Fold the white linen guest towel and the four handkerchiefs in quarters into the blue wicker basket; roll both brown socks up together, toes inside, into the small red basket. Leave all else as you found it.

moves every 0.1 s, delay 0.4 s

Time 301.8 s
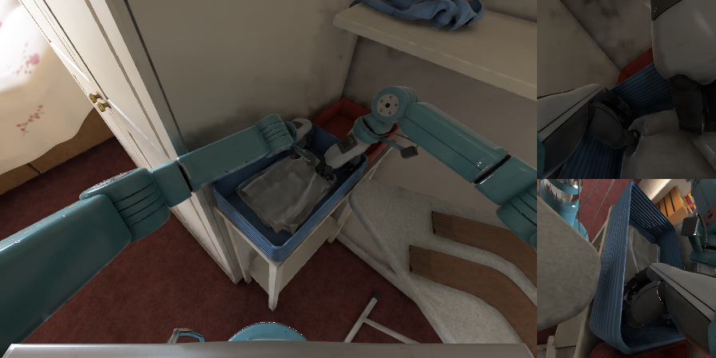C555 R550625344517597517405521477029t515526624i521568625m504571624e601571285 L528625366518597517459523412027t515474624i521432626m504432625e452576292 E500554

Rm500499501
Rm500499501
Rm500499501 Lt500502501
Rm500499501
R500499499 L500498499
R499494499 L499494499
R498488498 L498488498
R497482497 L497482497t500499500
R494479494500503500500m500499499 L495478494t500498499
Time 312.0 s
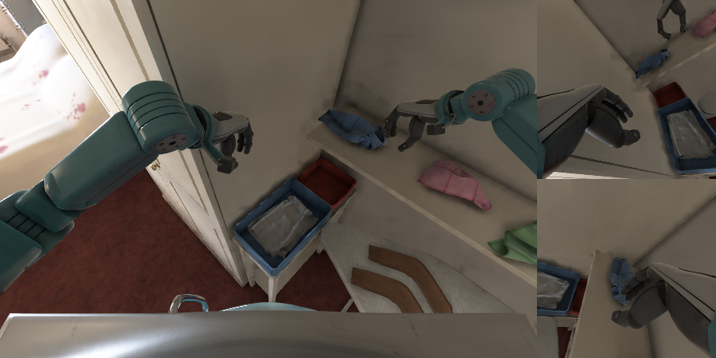C555 R586607357499600500472500596034t515522624i521572625m504571625e622569268 L489593332507600507457509410026t515474624i521433625m504433625e413581284 E500554

hold
hold
B500499501
B504492511
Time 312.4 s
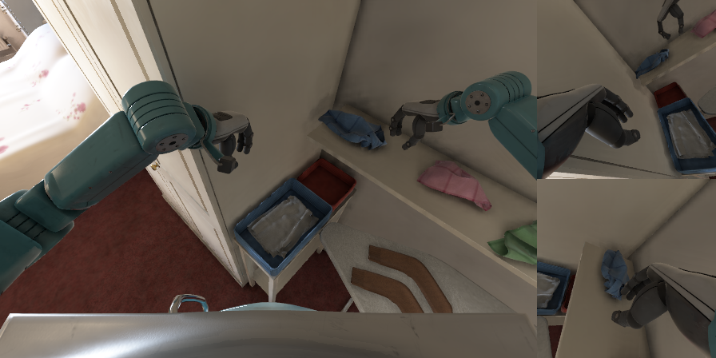C555 R590609360500600499478501598034t515522624i521572625m504571625e621569270 L489593332507600507457509410026t515474624i521433625m504433625e413581284 E500554

B510480527
B515472537
R505503503500500501500 B514474535
B508484521
hold
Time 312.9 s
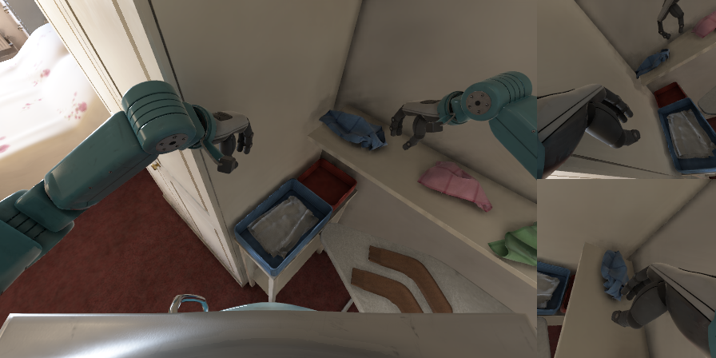C555 R591609360500600500478500598034t515522624i521572625m504571625e622569271 L489593332507599507457510410026t515474624i521433625m504433625e414581284 E500554

hold
R495497497
hold
hold
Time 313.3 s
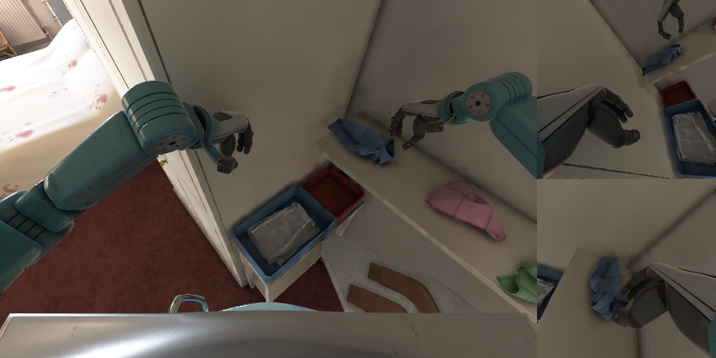C555 R590610360499600500478500598034t515522624i521572625m504571625e618569268 L488594331506600507457509410026t515474624i521433625m504433625e411581283 E500554

hold
hold
hold
hold
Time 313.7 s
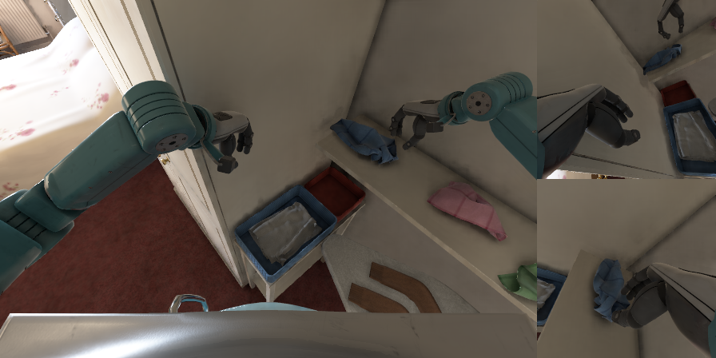C555 R591609360500600500478500598034t515522624i521572625m504571625e621569270 L489593332507599507457510410026t515474624i521433625m504433625e414581285 E500554

hold
R500500502500497500500
R497498503500494500500
R494497504500491499500
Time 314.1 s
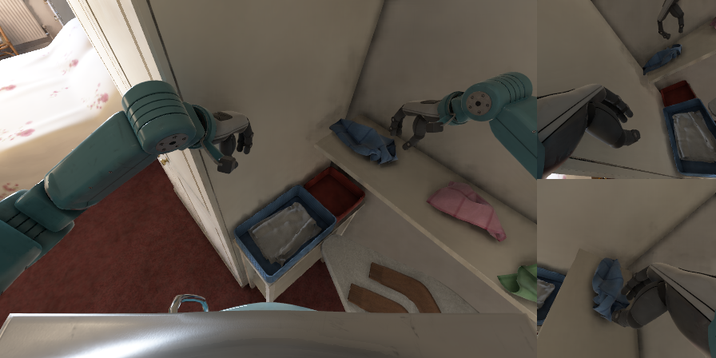C555 R591609360500600500478500598034t515522624i521572625m504571625e621569270 L489593332507599507457510410026t515474624i521433625m504433625e414581285 E500554

R494497506500488499500
R494497508500485499500
R493496509501483499500
R492495509501483499500
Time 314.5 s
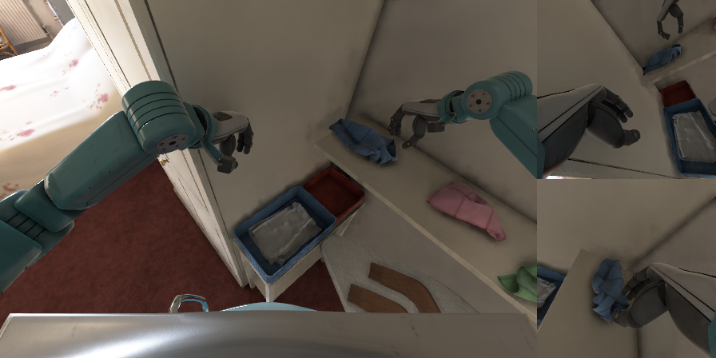C555 R590609361500600500474500596034t515522624i521572625m504571625e620569270 L488593332507600507457509410026t515474624i521433625m504433625e413581284 E500554

R491495508500483499500
R492495508500482499500
R492496509500482499500
R492496509500483499500
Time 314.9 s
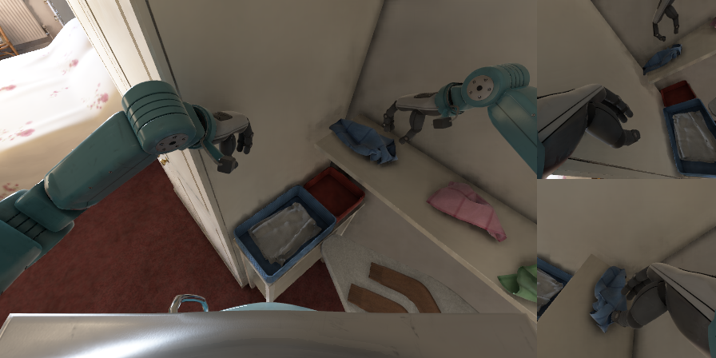C555 R588608363501600500456500590034t515522624i521572625m504571625e618568275 L489593332507600507457509410026t515474624i521433625m504433625e413581284 E500554

R492496509500483499500
R493496508501484499500
R494496506501486499500
R496497505500490499500
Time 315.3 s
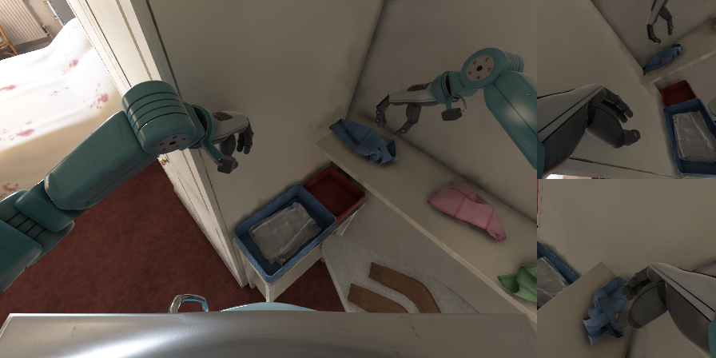C555 R584606367503600501434501575034t515522624i521572625m504571625e613566282 L489593332507600507457509410026t515474624i521433625m504433625e413581284 E500554

R497498504500493499500
hold
R499500500
hold
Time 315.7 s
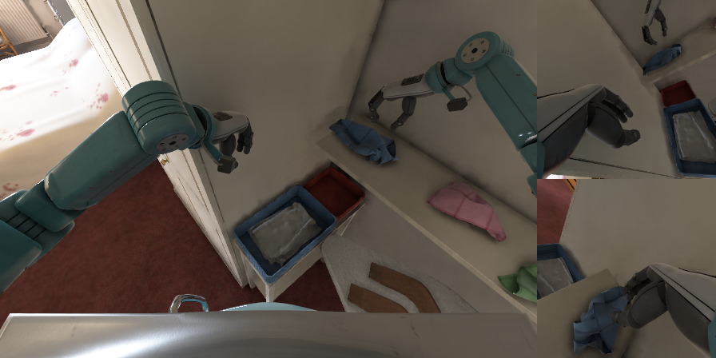C555 R581604371503600503418501557034t515522624i521572625m504571625e606563289 L489593332507600507457509410026t515474624i521433625m504433625e413581284 E500554

hold
L500501500
R500505501e497508501 L500505500e503509498
R500514500e494519501 L500513500e506521497
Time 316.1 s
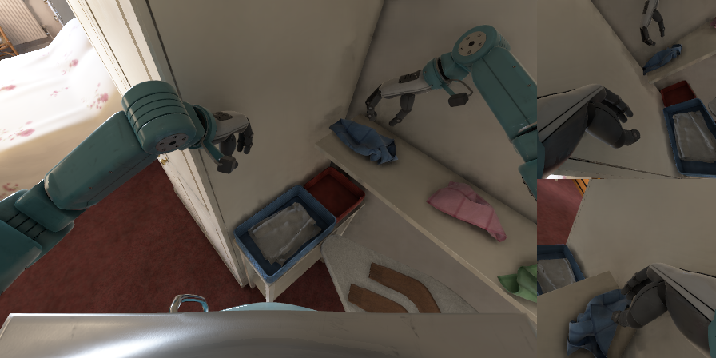C555 R580603372504600503413502549034t515522624i521572625m504571625e604561291 L489593332507600507457509410026t515474624i521433625m504433625e413581284 E500554

R500521500e493527501 L500521500e507529495
R500525500e493529501 L500525500e507531494
R500524500e494527501 L500524500e506529495
R500521500e494525501 L500521500e506527497
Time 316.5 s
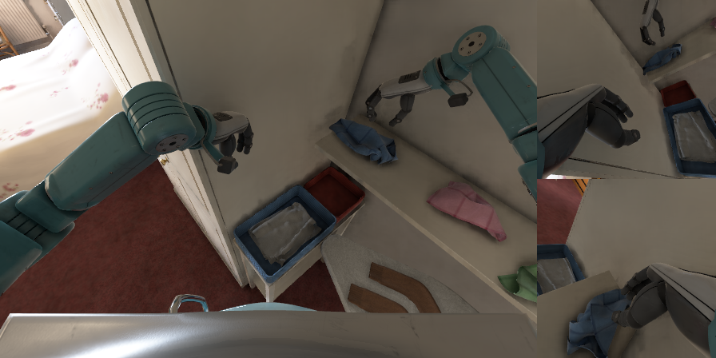C555 R580603372504600503413502549034t515522624i521572625m504571625e603562291 L489594332507600507457509410026t515474624i521433625m504433625e414582284 E500554

R500515500e495523502 L500515500e507524500
R500507500e496516502 L500507500e507517501
hold
hold
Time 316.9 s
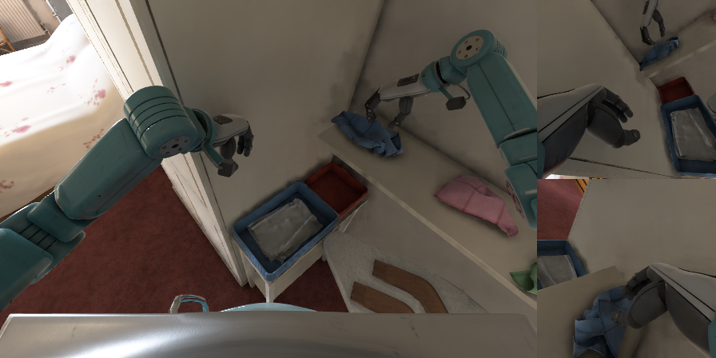C555 R580605372504600503413502549034t515522624i521572625m504571625e601566291 L488595331507600507457509410026t515474624i521433625m504433625e416586281 E500554

hold
hold
R500503499t500503500i500499500m500498500
R500504498t500504500m500499500
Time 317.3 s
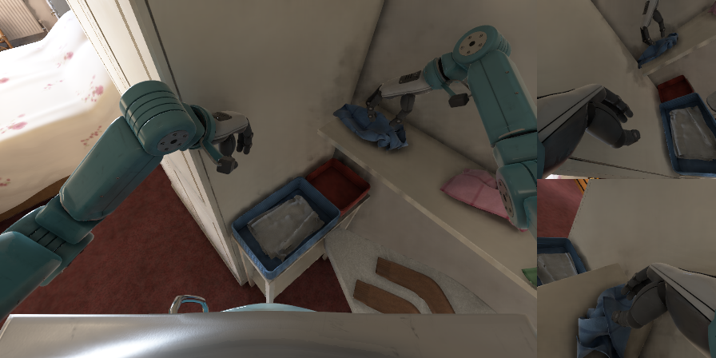C555 R580603372504600503413502549034t515522624i521572625m504571625e599567292 L488593331507600507457509410026t515474624i521433625m504433625e419587281 E500554

R501505497499499501500t501512498i500494499m500496499
R501507497t500501500i500497500m500498500
R501508497499499501500t500507498i500496499m500497499
R501510497t499495501i500501501m500500501
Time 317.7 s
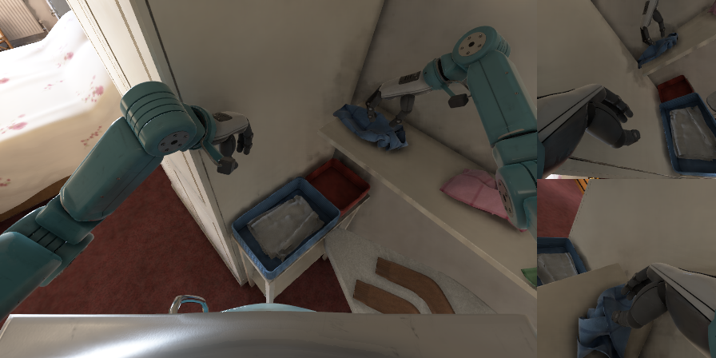C555 R580604371504600503413502549034t515523624i521572625m504571625e599567292 L489593331507600507457509410026t515474624i521433625m504433625e419587281 E500554

R501510498500499501500t500496501
R500511499t500495501i500501501
R500511499
R500510500
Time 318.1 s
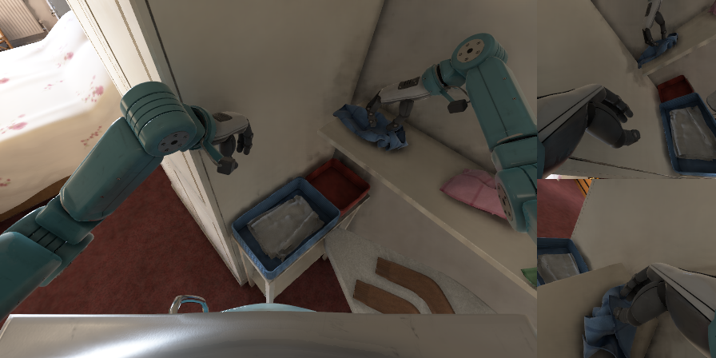C555 R580607370503600502412502548024t515529624i521568625m504568625e599568291 L488593331507600507457509410026t515474624i521433625m504433625e419587281 E500554

R500509500
R500509500
R500507500
R500505500
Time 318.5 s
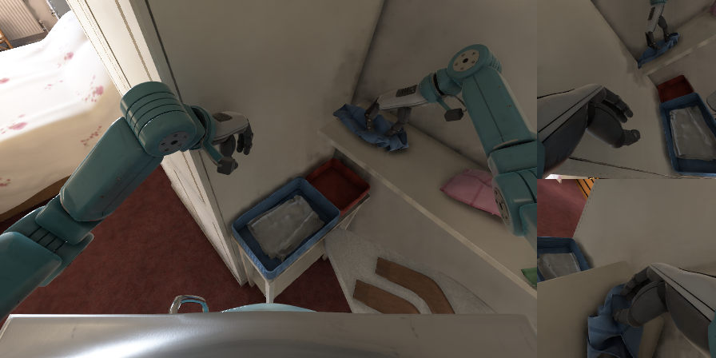C555 R580611369502600502412501548028t515526624i521568625m504569626e599570290 L488593331507600507457509410026t515474624i521433625m504433625e419587281 E500554

hold
hold
hold
R500501500
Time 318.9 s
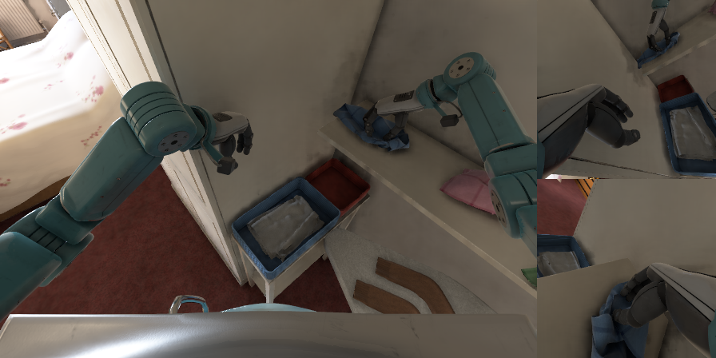C555 R580614370502600502412501548028t515525624i521568625m504568626e598571290 L488593331507600507457509410026t515474624i521433625m504433625e419587281 E500554

R500502500
R500503500
hold
R500503500
Rm500500499
R500503500
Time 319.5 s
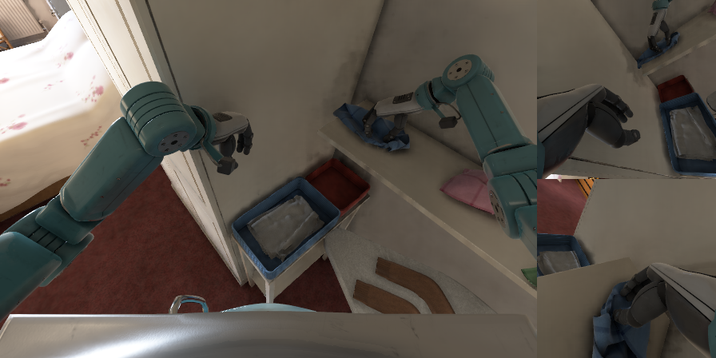C555 R580615370502600502412501548028t515525624i521568625m504568626e598571290 L488593331507600507457509410026t515474624i521433625m504433625e419587281 E500554

hold
Ri500501500
hold
Rt500499501
Rm500500501
hold
R500504500t500505500i500495500m500496500
Rt500506500m500495500
Rt500507500i500495500m500495500
Rt500507499i500495500m500495500
Rt500507499i500495500m500495500
Rt500507499i500495500m500495500
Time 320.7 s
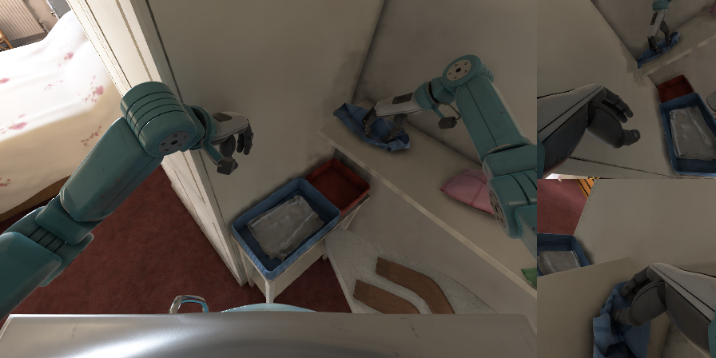C555 R580616370502600502412501548027t515525625i521568625m504567625e598571290 L489593331507600507457510410026t515474624i521433625m504433625e419587281 E500554

Ri500495500m500495500
Rt501505500i500495500m500495500
Rt501505500i500495500m500494500
Rt501505500i500494500m500494500
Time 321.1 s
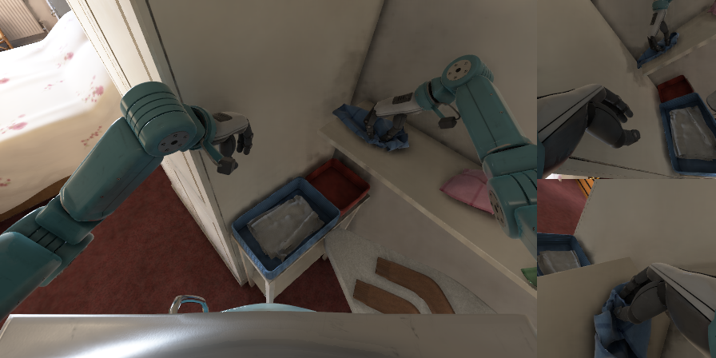C555 R580616370502600502412501548015t515531625i521561625m504561625e598571290 L489593331507600507457510410026t515474624i521433625m504433625e419587281 E500554

Rt501507499i500494499m500494499
Rt500502499i500493499m500493499
Ri500494498m500493499
Rt501509497m500497498
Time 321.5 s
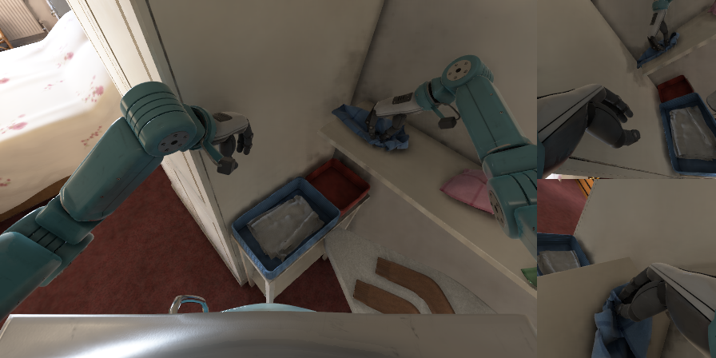C555 R580616370502600502412501548006t515535625i521555626m504556626e598571290 L489593331507600507457510410026t515474624i521433625m504433625e419587281 E500554

Rt502521493i499489495m501495496
Rt504532486i498483491m501492494
Rt504534484i497480490m501490494
hold
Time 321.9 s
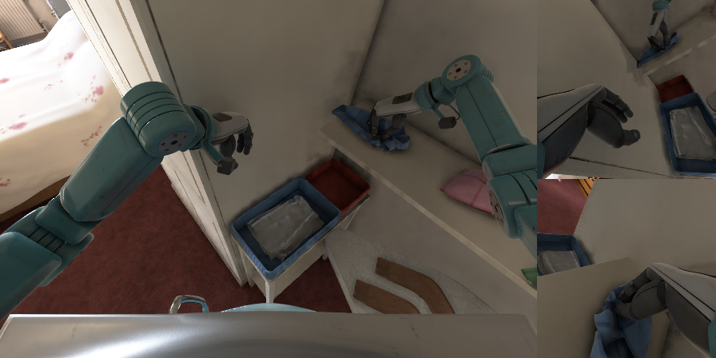C555 R580616370502600502412501548001t515535625i521551626m504551626e598571290 L489593331507600507457509410026t515474624i521433625m504433625e419587281 E500554

hold
hold
hold
hold
hold
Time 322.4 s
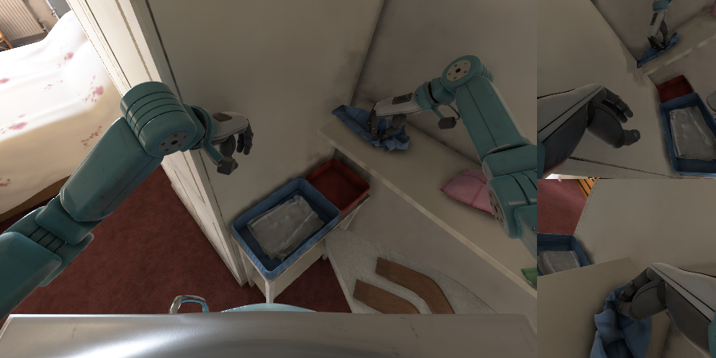C555 R580616370502600502412501548000t515537624i521550625m504551625e598571290 L489593331507600507457509410026t515474624i521433625m504433625e419587281 E500554

hold
hold
R500504500
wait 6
R500499500
R500497499
R500493499
R500489498
R500484497
R500482496
R499482495
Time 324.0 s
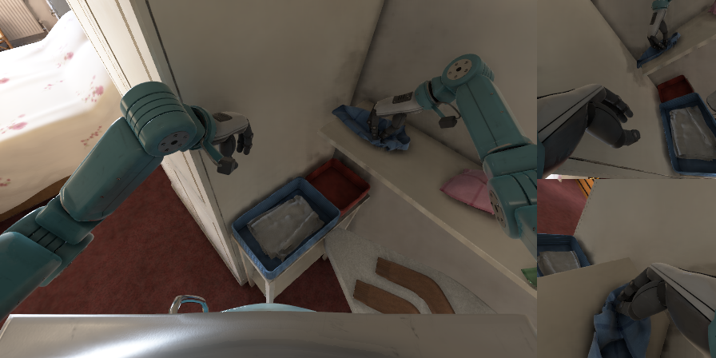C555 R580615370502600502412501548000t515537624i522550625m504551625e598571290 L488593331507600507457509410026t515474624i521433625m504433625e419587281 E500554

R498483495
R499485494
R499487494
R499491495
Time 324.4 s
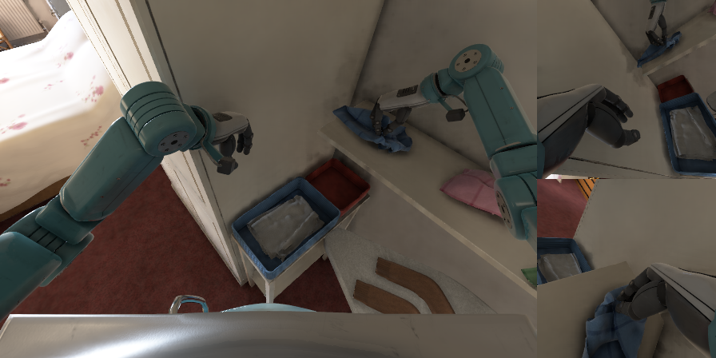C555 R580609368502600502412501548000t515537624i522550625m504551625e600570289 L488593331507600507457509410026t515474624i521433625m504433625e419587281 E500554

R499494497
R499496498
hold
hold
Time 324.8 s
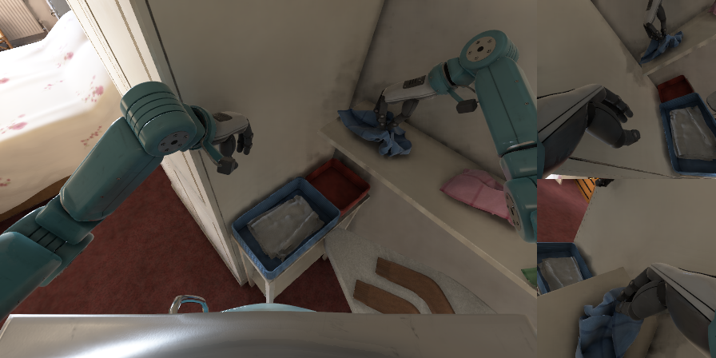C555 R579602366502600502412501548000t515537624i522550625m504551625e602570288 L489593331507600507457509410026t515474624i521433625m504433625e419587281 E500554

hold
hold
hold
hold
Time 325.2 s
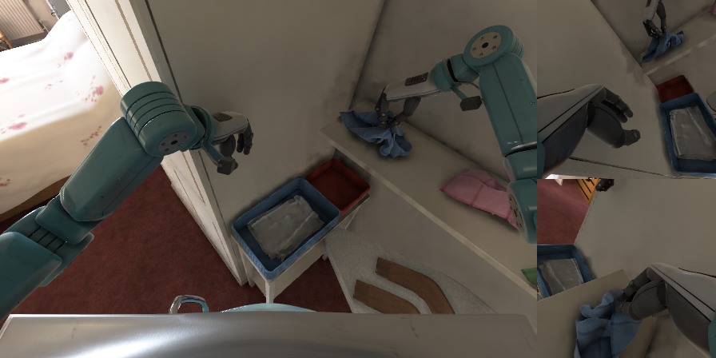C555 R579600365502600502412501548000t515537624i522550625m504551625e603570287 L488593331507600507457509410026t515474624i521433625m504433625e419587281 E500554

R500493499
R500484498
R499475495
R497469492
R495465488
R493465485
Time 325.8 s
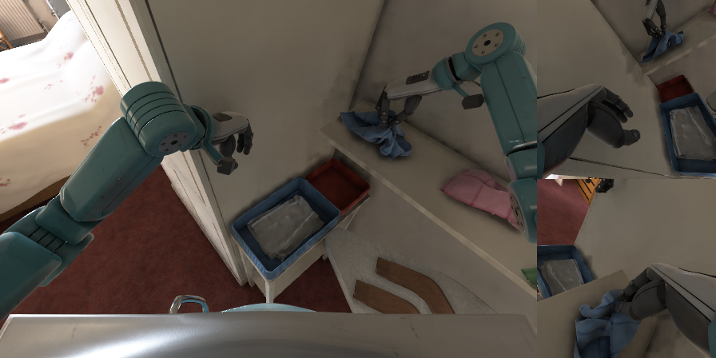C555 R579598364502600502412501548000t515537624i522550625m504551625e603570287 L488593331507600507457509410026t515474624i521433625m504433625e419587281 E500554

R491470481499499500500
R487475478498498501500
R483479473498497501500
R479481469499496501500e509500492
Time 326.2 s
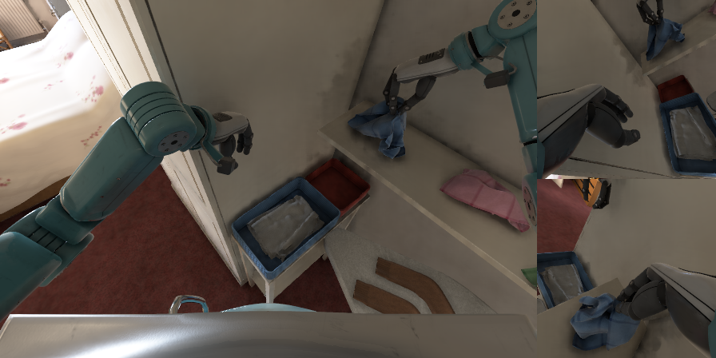C555 R577585360502600502412501548000t515537624i522550625m504551625e605567287 L488593331507600507457509410026t515474624i521433625m504433625e419587281 E500554

R476485465499496501500e513498490
R474489464498496501500e510501491
R474494465498495501500e510500491
R474498467499495501500e509500491
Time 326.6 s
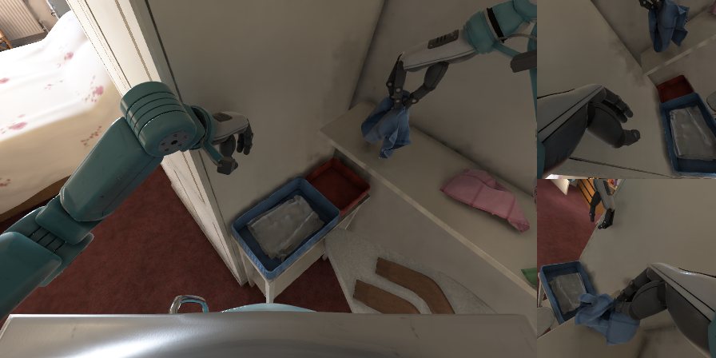C555 R572575351502600501411501545000t515537624i522550625m504551625e608566286 L488593331507600507457509410026t515474624i521433625m504433625e419587281 E500554

R473502468499494501500
R473503468499494501500
R475504471499495501500
R479505475499495501500
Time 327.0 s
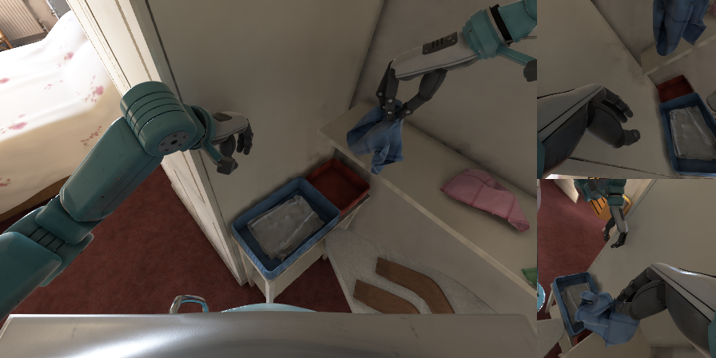C555 R560569335501600500408501539000t515537624i522550625m504551625e613565282 L488593331507600507457509410026t515474624i521433625m504433625e419587281 E500554

R484504482
R488504488500498500500
R494502494500498500500
R498500498
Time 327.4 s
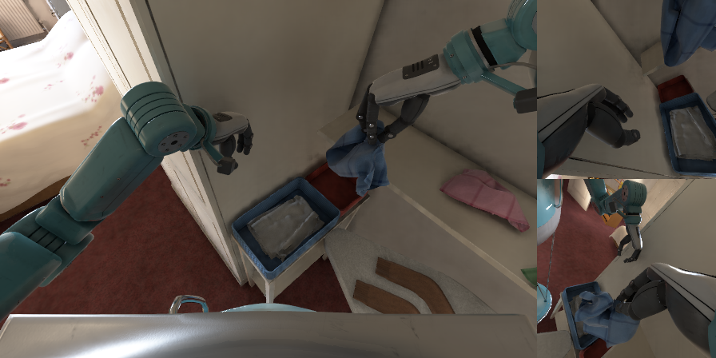C555 R549571321500600500405501532000t515538624i522550625m504551625e613568280 L489594331507600507457509410026t515474624i521433625m504433625e419587281 E500554

R500500500
hold
hold
hold
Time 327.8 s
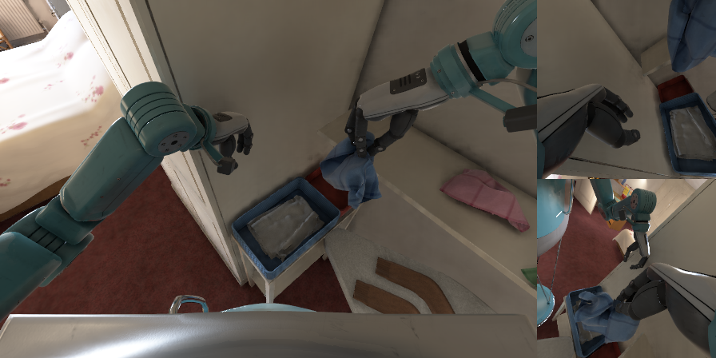C555 R545572317501600500404501529000t515538624i522550625m504551625e612570280 L488594331507600507457509410026t515474624i521433625m504433625e419587281 E500554

hold
hold
hold
hold
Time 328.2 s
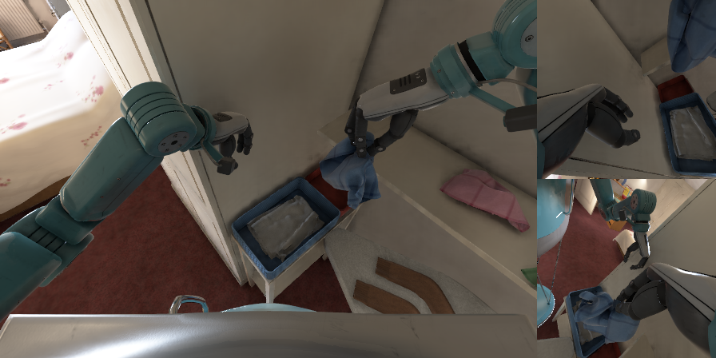C555 R545572317500600500404500528000t515538624i522550625m504551625e612570280 L488594331507600507457509410026t515474624i521433625m504433625e419587281 E500554

hold
hold
hold
hold
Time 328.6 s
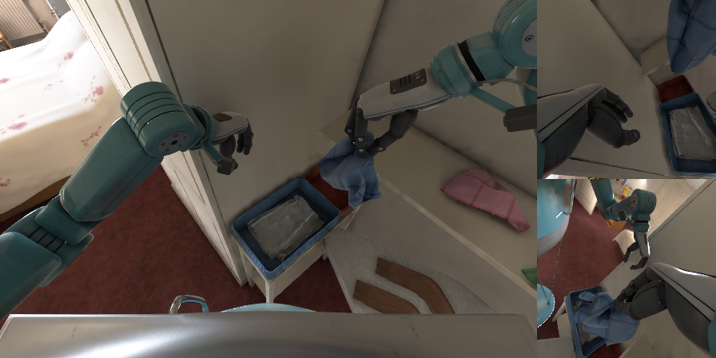C555 R545572317500600500404500528000t515538624i522550625m504551625e612570280 L488594331507600507457509410026t515474624i521433625m504433625e419587281 E500554

hold
hold
hold
hold
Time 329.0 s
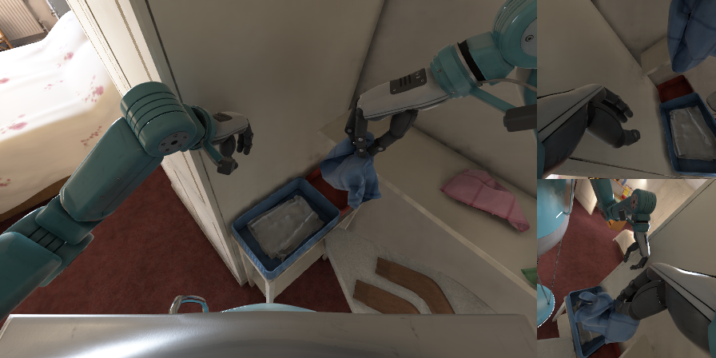C555 R545572317500600500404500528000t515538624i522550625m504551625e612570280 L488594331507600507457509410026t515474624i521433625m504433625e419587281 E500554

hold
hold
B499499498
B493494489
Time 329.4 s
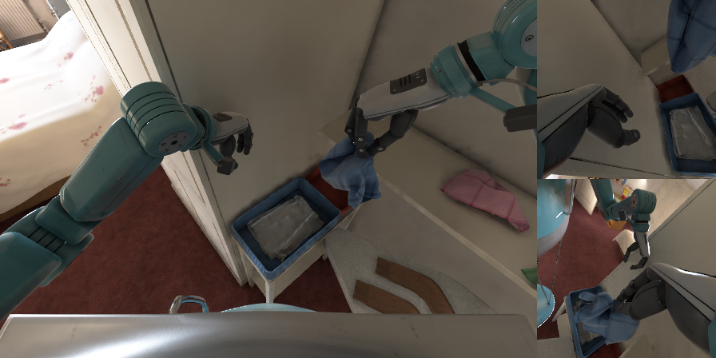C555 R545572317500600500404500528000t515538624i522550625m504551625e612570280 L488594331507600507457509410026t515474624i521433625m504433625e419587281 E500554

B485487476
B476480462
B468475449
B461471440
B457467434
